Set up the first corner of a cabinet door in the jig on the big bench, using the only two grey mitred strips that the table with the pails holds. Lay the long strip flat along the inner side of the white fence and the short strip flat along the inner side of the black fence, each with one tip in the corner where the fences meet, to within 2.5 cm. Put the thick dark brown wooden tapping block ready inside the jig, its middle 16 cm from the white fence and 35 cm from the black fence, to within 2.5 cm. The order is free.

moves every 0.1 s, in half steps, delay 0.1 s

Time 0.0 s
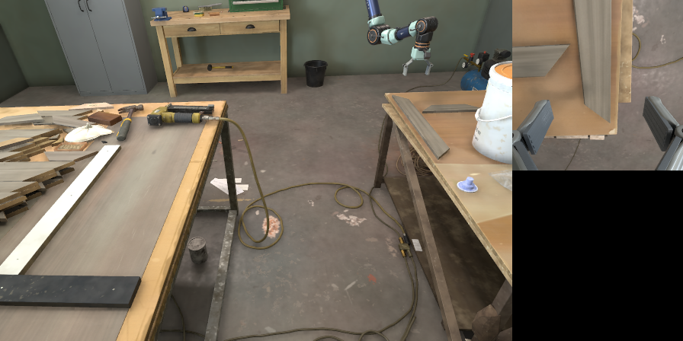C534 R694643659500600500400500506096e663608725

hold
B502505500
B505515500
B508525500
B508526500
B505516500
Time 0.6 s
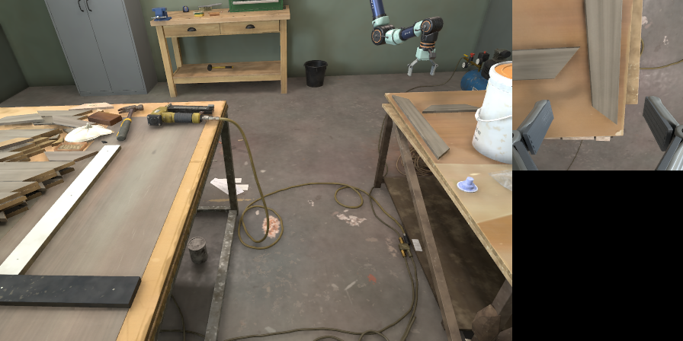C534 R702643655500600500400500506096e671608722

hold
hold
hold
hold
hold
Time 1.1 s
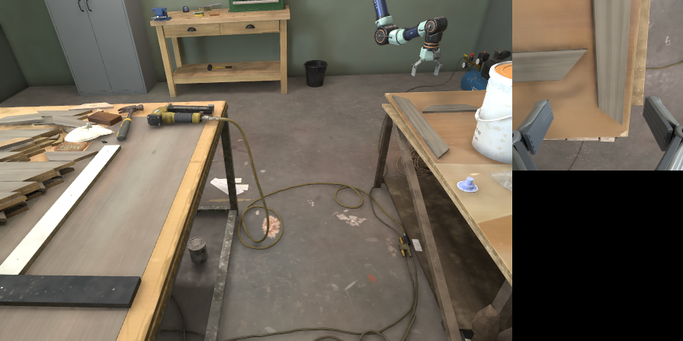C534 R703643655500600500400500506096e672608722

R506502500500506500500
R515502501500514500500
R523504500500522500500
R530506500500530500500
R534506499500534500500
R536506500500536500500
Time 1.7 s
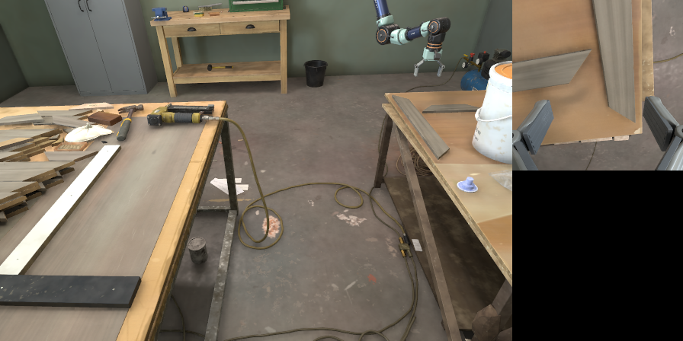C534 R708644655500600500403500524096e675606720

R538508501500536500500
R538506501500536500500
R538506501499536497500
R536506500499536497500
R537508503500538500500
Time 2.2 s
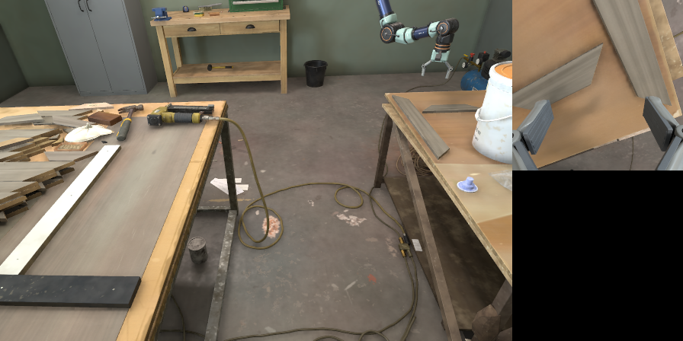C534 R717646655500600500414500552096e679605719

R538506501500538500500
R538508501500536500500
R535508502500536500500
R538506501498536499500
R538506501499536497500
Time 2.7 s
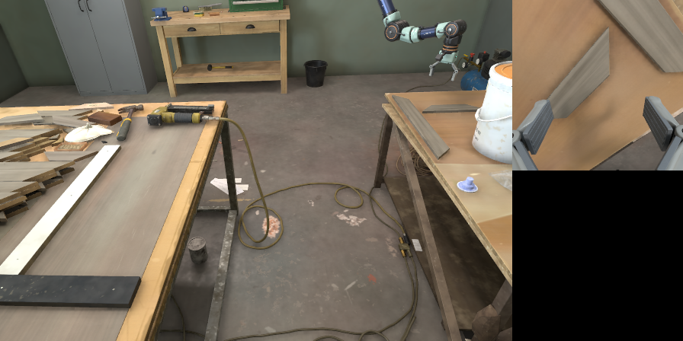C534 R728648656499600500439499579096e685601717

R535506502501536498500
R535506502500536500500
R535506502500538500500
R536506500498536499500
R535508502498536499500
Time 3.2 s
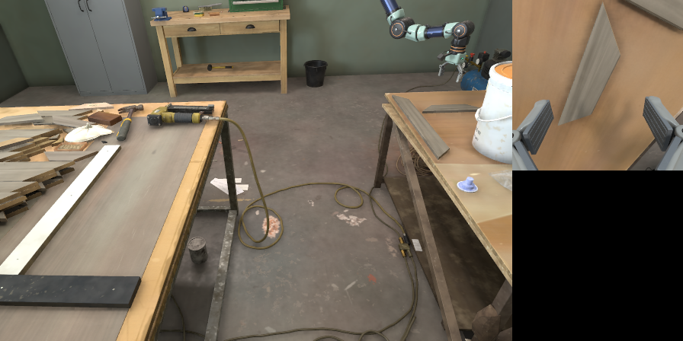C534 R737650656499600500470500595096e691597715

R535506502501536498500
R535506502501534498500
R532504501500530500500
R525506502500524500500
R517504500498518499500
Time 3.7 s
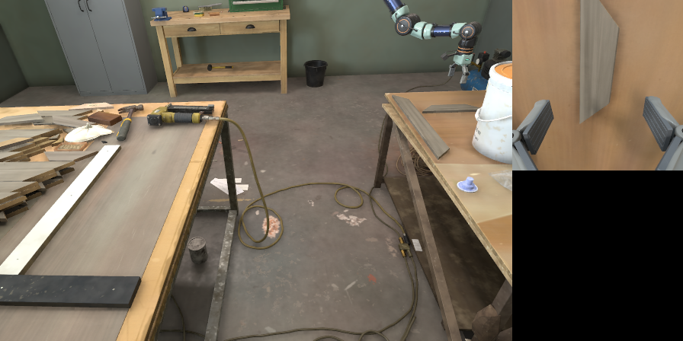C534 R745652656499600500497500600096e695594713

R508502501
hold
R500500500501500498500
hold
hold
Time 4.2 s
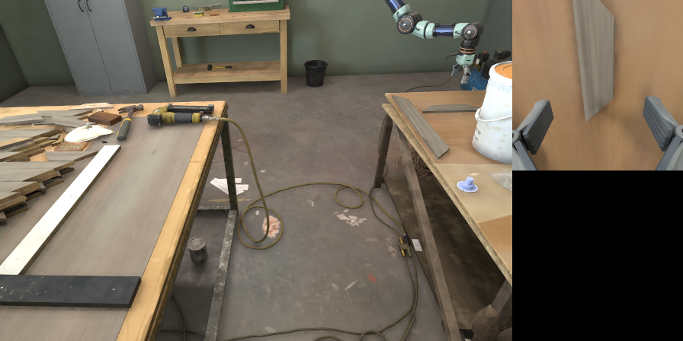C534 R748652656500600500505500600096e696593713

hold
R500508500e500508500
R500524500e500524500
R500540500e500538500
R500552500e501542498
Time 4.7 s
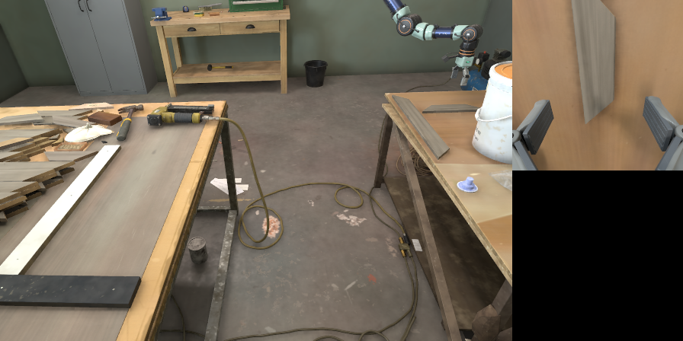C534 R748657656500600500505500600096e696597713

R500550500e500542500
R500546500e500542500
R500540500e500542500
R500540500e500542500
R500540500e500542500
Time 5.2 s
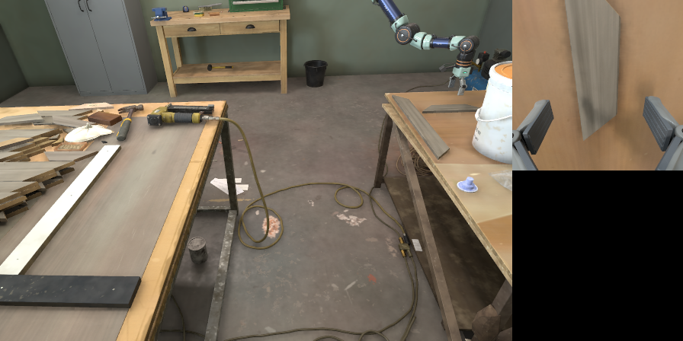C534 R748669656500600500505500600096e696608713

R500536500e500542500
R500526500e500538500
hold
hold
hold
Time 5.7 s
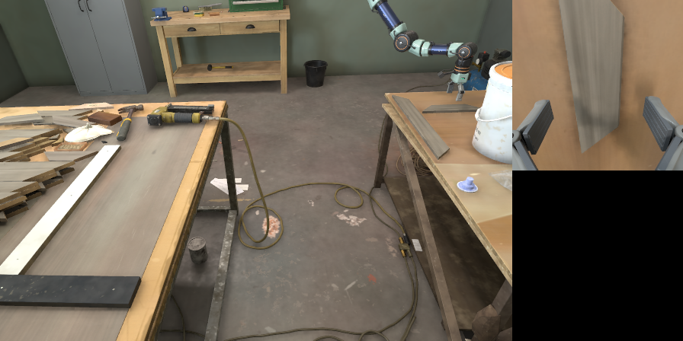C534 R748674656500600500505500600096e696615713

hold
hold
R498518499
R499538497
R498556499499502502500
R501558498
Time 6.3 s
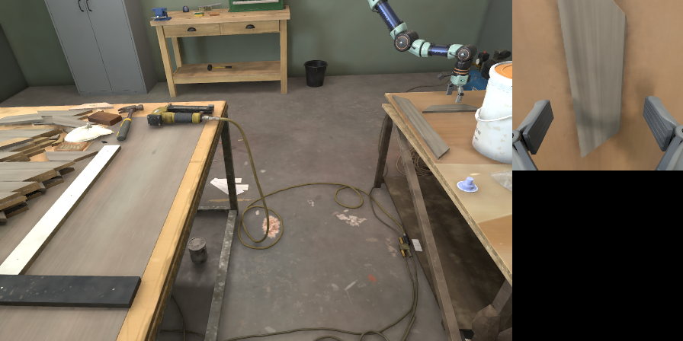C534 R747680656500600500505500600096e697614712

R500552500
R498536499
R500518500
hold
hold
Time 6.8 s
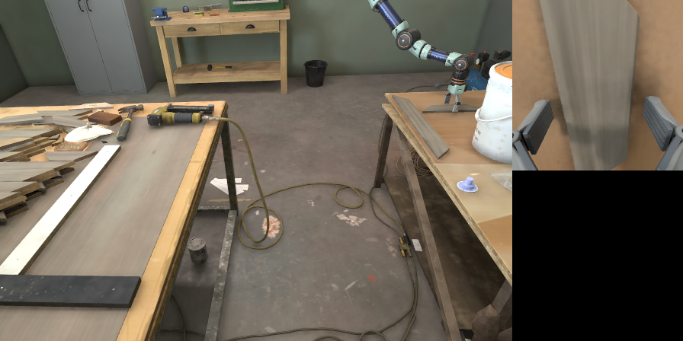C534 R747689656499600500506500600096e698612711

hold
R500502500500500500460
R500502500500500500460
R500500500500500500460
R500498500500500500460
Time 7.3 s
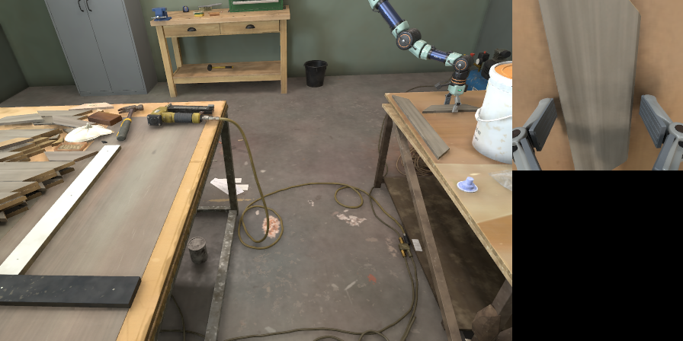C534 R748689656499600500506500600078e698612711

R500500500500500500460
R500500500500500500490
R500498500500500500490
R500482500500500500490
R499460497
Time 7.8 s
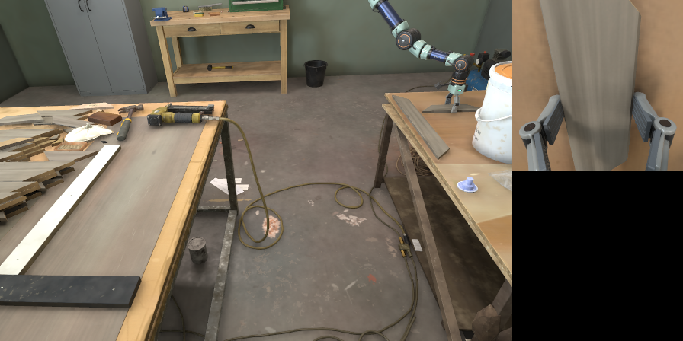C534 R747688656499600500506500600073e698613712

R496432494
R489416488
R472410471
R453412452502500501500
R438426442
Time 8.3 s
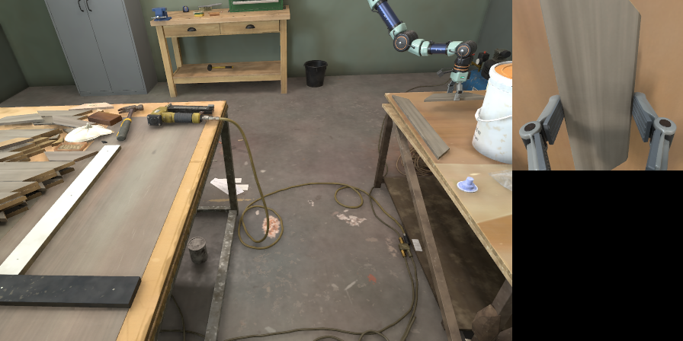C534 R742668650500600500506500600073e694614710

R430434439
R422446445
R409454447
R402464453
R398470458
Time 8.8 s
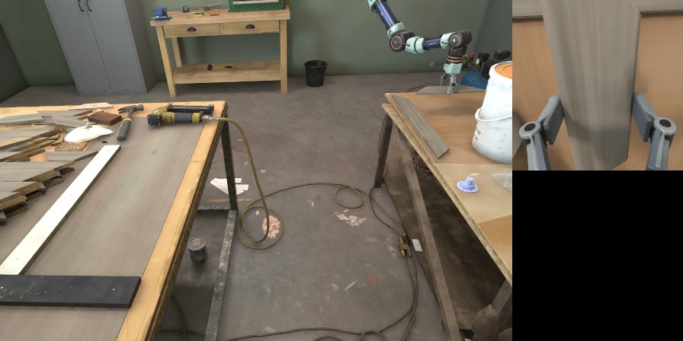C534 R720654636500600500506500600073e685612702

R398474460
R393476460
R394480463
R394482465
R396482465
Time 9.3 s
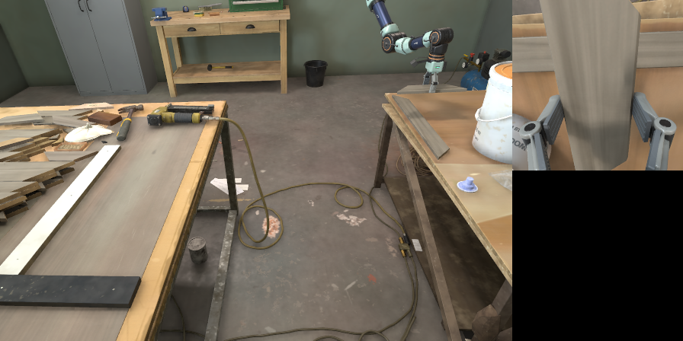C534 R692648627500600500506500600073e672612697

R397482466
R399486469
R407488474
R427490479
R450492485
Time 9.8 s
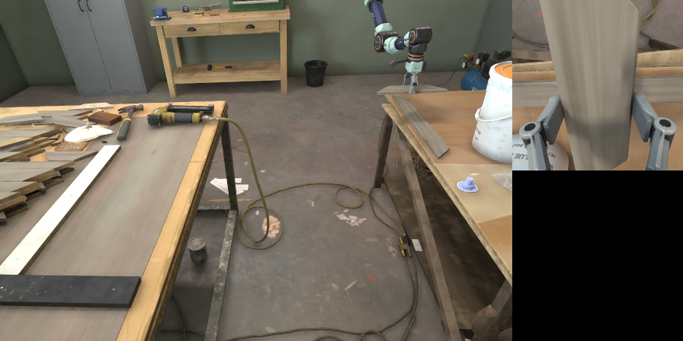C534 R668645619500600500506500600073e661609692

R475496493
R492498497
hold
hold
hold
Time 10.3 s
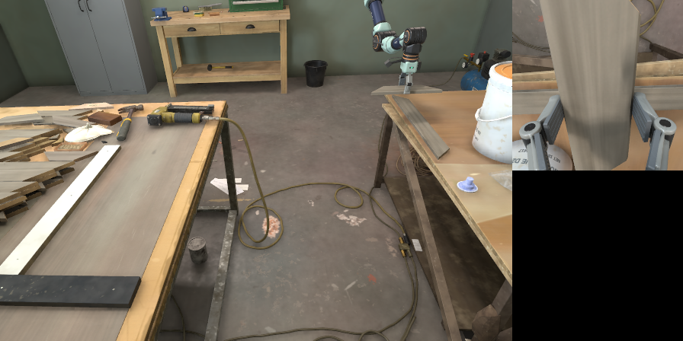C534 R665645618500600500506500600073e660608691

B502499500
B504496500
B507493500
R498498499500502500500 B511490500
B515487500
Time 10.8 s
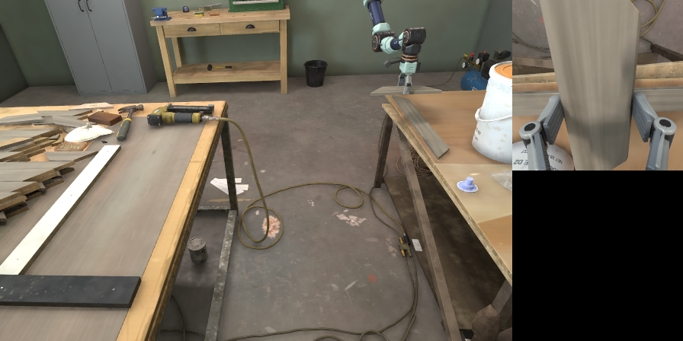C534 R662645616500600500506500600073e657608689

B518484500
B520482500
B523479500
B526477500
B530473500
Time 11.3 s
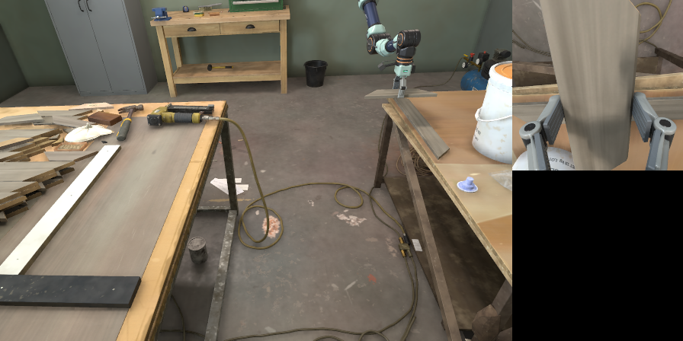C534 R652645605500600500507500600073e647608678

B532471500
B534469500
B537467500
B540465500
B542462500
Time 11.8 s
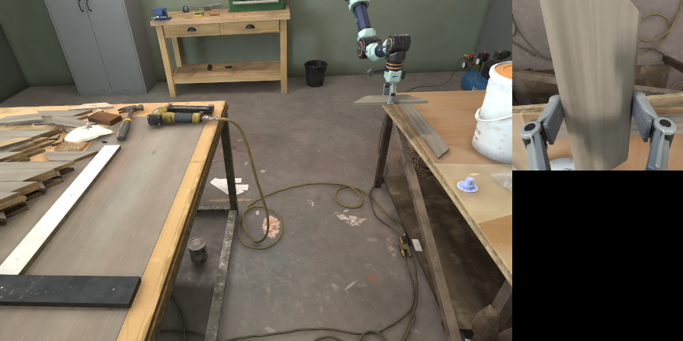C534 R634645588500600500507500600073e629608661

B544460500
B546458499
B549456499
B550455500
B552453500
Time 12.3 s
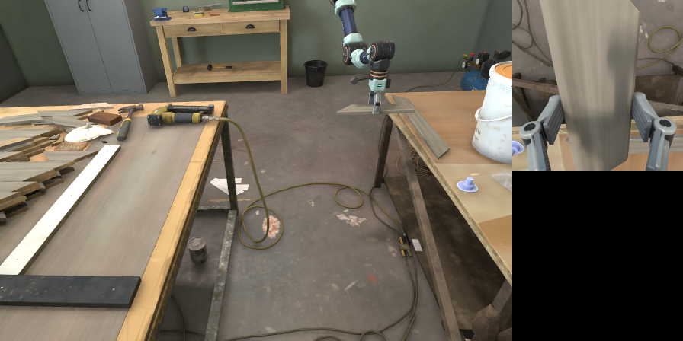C534 R613645567500600500507500600073e610608643

B553452500
B555451500
B555451500
B556450500
B557448500
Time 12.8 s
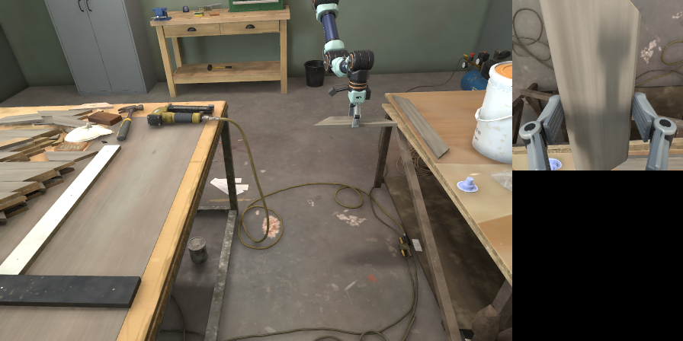C534 R583645538500600500507500600073e578608610

B557449500
B559447500
B558448500
B559447500
B559447499
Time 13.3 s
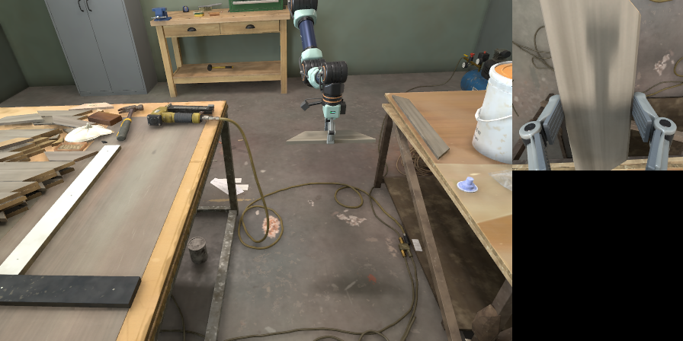C534 R553645509500600500507500600073e548608581

B557448499
B557449500
B557448500
B557449500
B554451500
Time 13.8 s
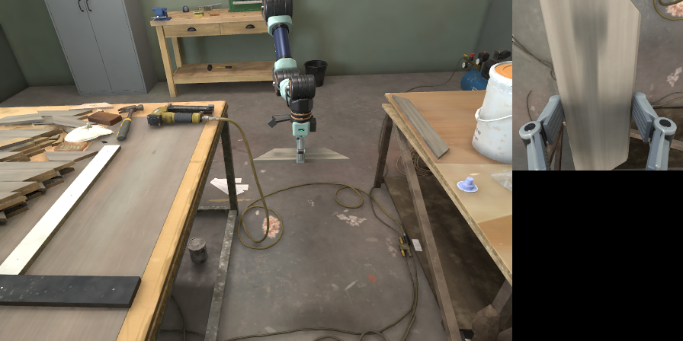C534 R523644480500600500507500600073e519608553

B554452500
B552453500
B552454500
B549456500
B548457500
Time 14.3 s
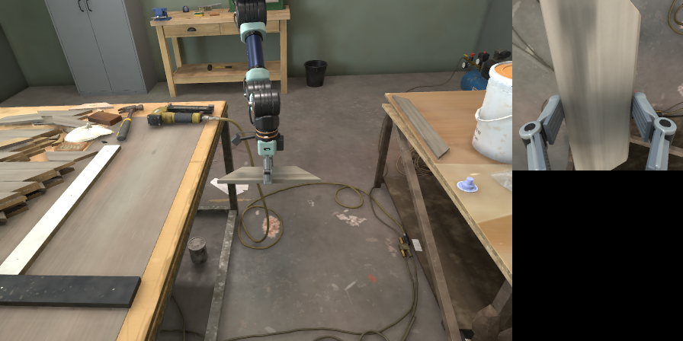C534 R498645454500600500507500600073e493608527

B545459500
B544460500
B542462500
B540464499
B536467499
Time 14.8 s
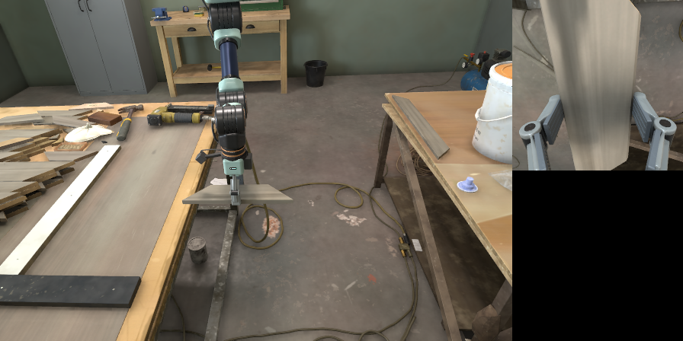C534 R475644432500600500507500600073e471608506

B534469500
B531472500
B528475500
B526477500
B522480500
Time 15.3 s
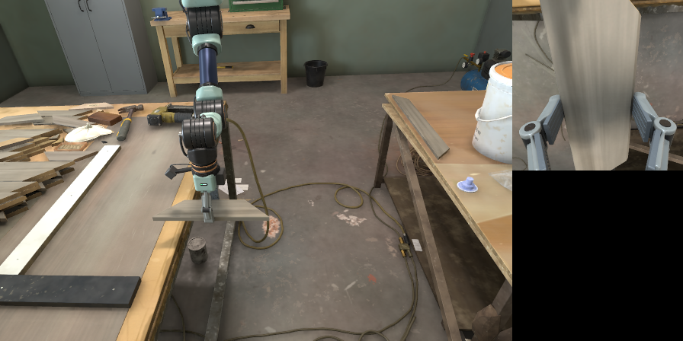C534 R460645417500600500507500600073e456608490

B512488500
hold
hold
hold
hold
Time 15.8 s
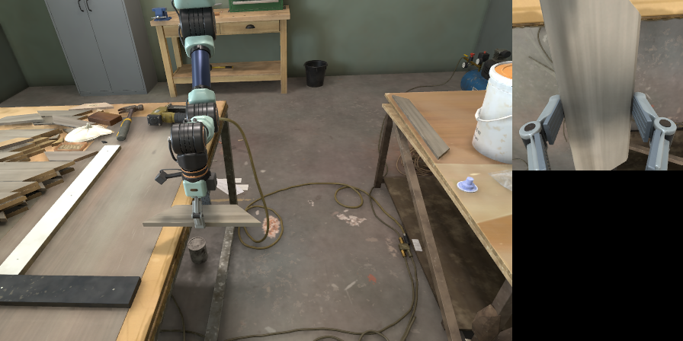C534 R457645415500600500507500600073e452608488

hold
hold
hold
R481500500
R460502501
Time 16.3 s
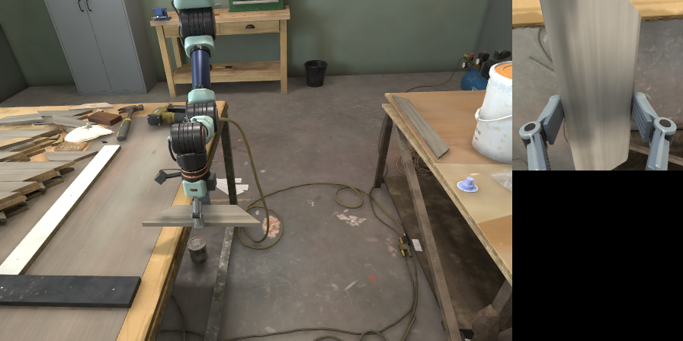C534 R456645415500600500507500600073e452608488

R431504503
R409504504
R397506504
R392506505
R392506505
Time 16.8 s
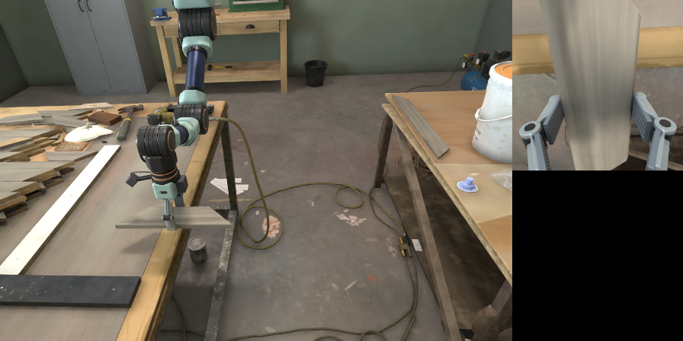C534 R433646416500600500507500600073e441609489

R391506504
R391506504
R391506504
R391506504
R391508504
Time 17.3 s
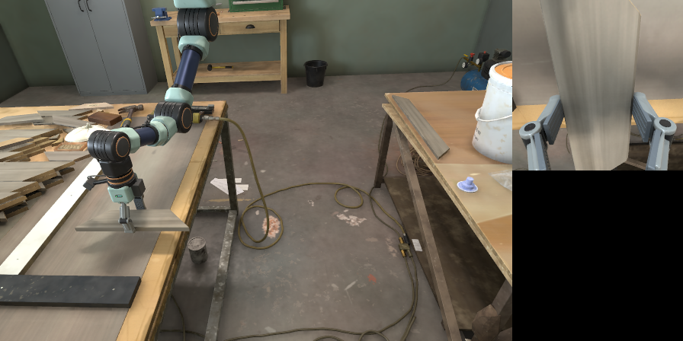C534 R404649417500600501507499600073e427605488

R391514504
R399522503499498502500
R429540503
R461552501
R489548500
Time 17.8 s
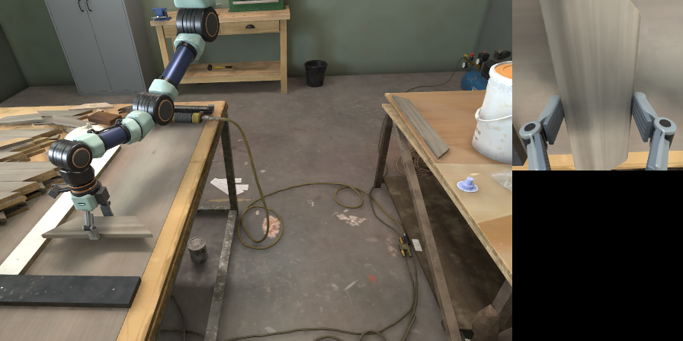C534 R382657418500600501506499600073e415597487

R499536497
R501526496498500499500
R501522498
R500512500
hold
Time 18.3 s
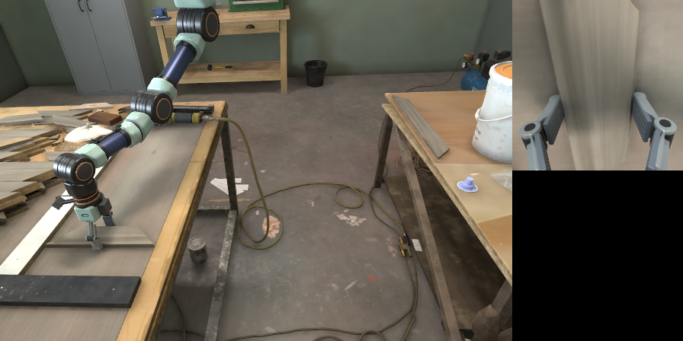C534 R382664418500600500506500600073e415596486

R502502501
hold
R500498500500500500500
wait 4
R500500500500500500523
hold
hold
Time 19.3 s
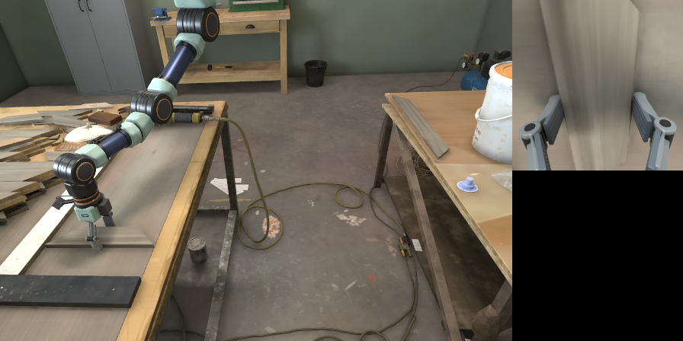C534 R382664418500600500506500600078e415597487

hold
hold
hold
R501502496498500499500
R500504489494500500500
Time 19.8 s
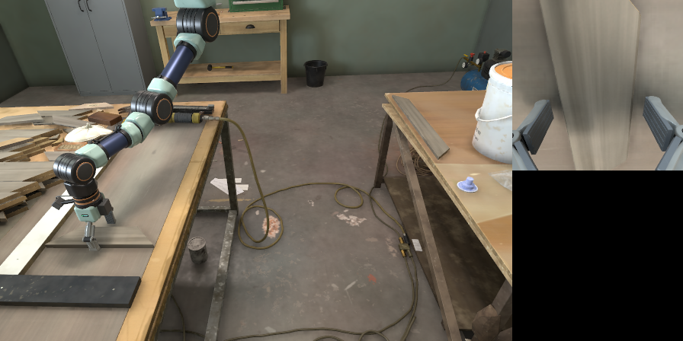C534 R382664418500600500506500600096e415597487

R499502478487500500500
R498496463480500502500
R498492453471500503500
R498486444467500503500
R498486446467500503500
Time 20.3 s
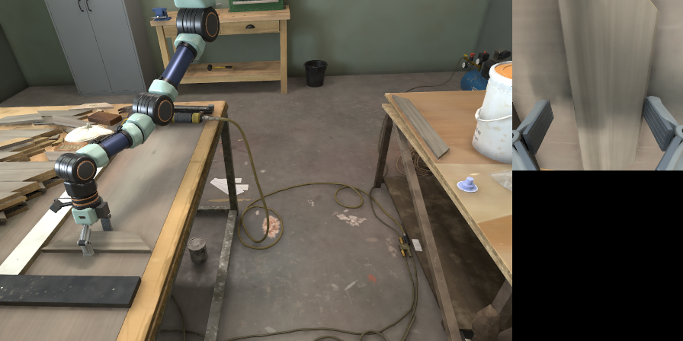C534 R382663408499598480506520598096e416599488

R497484442465500503500
R496484446466500501500
R496488456470500500500
R496488465476500502500
R499492474482500502500
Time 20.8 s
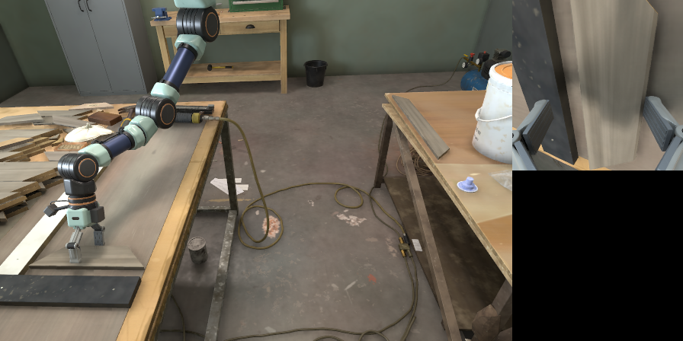C534 R381659396497589455505545589096e416602490

R499494478485500501500
R500498481
R498498482496500501500
R498498480
R500500483498500499500
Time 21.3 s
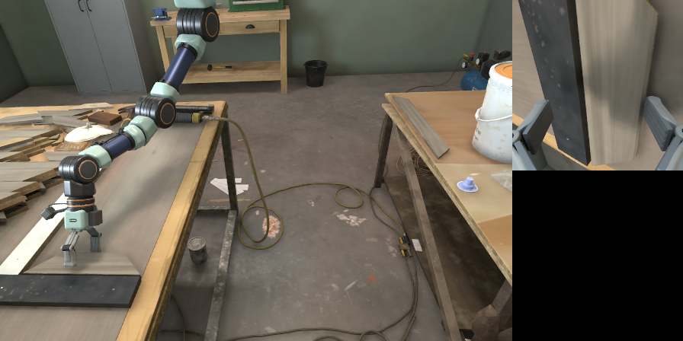C534 R381658391497586449505551586096e416600489

hold
hold
R501488509500500500500
R502478524504500499500
R503480546515500499500
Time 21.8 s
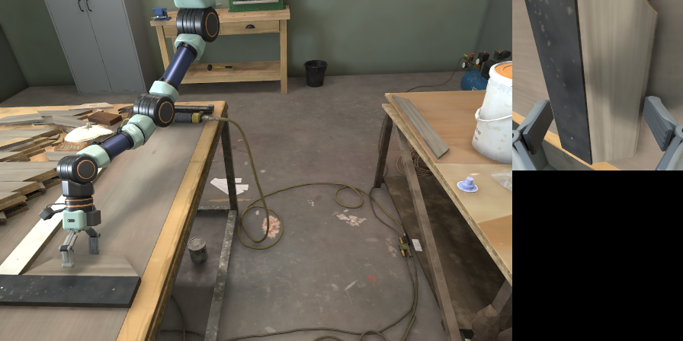C534 R381656392497587450505550586096e416602490

R503486558526500499500
R503488565532500499500
R504488567537500498500
R505488570539498499500
R507486570539496499500
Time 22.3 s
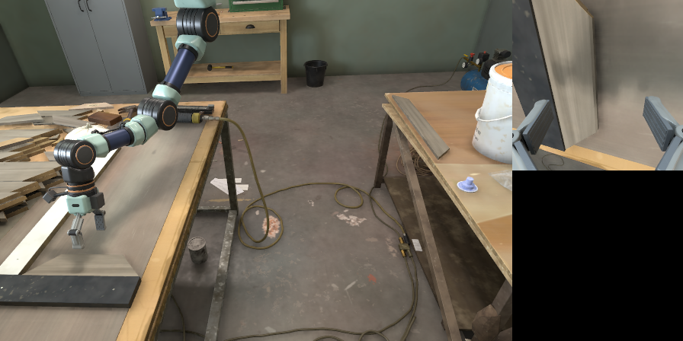C534 R382652408498597475505525597096e417604491

R510486567535490497500
R514486562532482499500
R518490551525474500500
R523492538518470502500
R525494526511466500500
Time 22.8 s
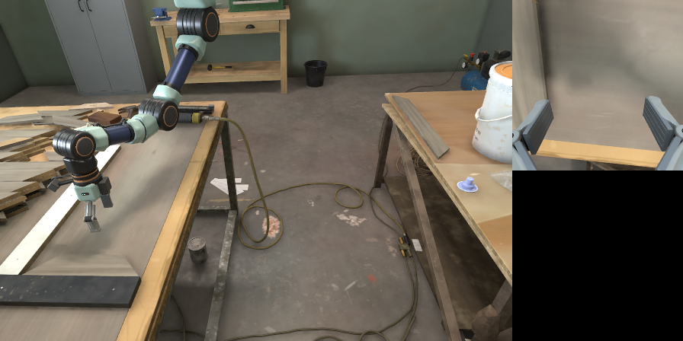C534 R385649421500600496490504599096e417605491

R524494515506464500500
R522496510503466499500
R521496507502470501500
R514498507502478501500
R511498504500484500500
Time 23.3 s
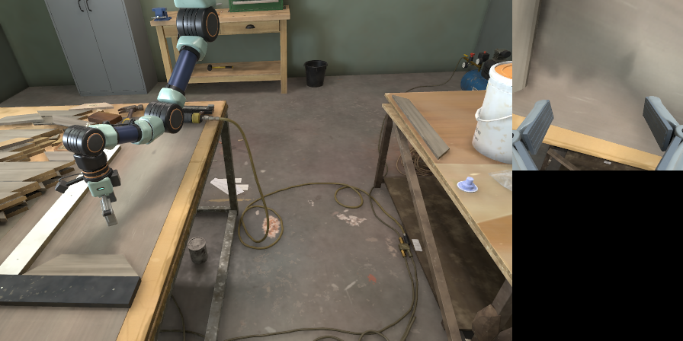C534 R391648425499600500461500592096e421608493

hold
hold
hold
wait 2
B498503500
B495506500
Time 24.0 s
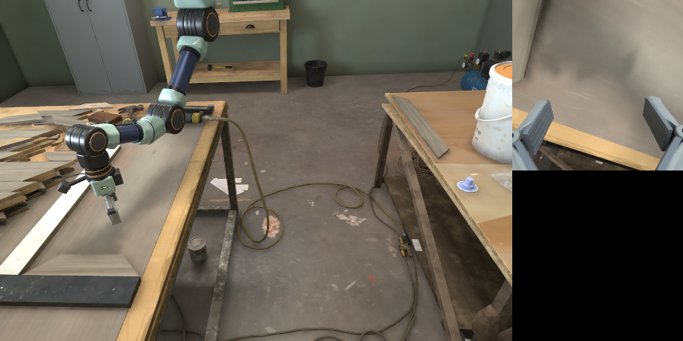C534 R392648425500600500458500591096e422609494

B493510500
B490513500
B488517500
B485520500
B483523500
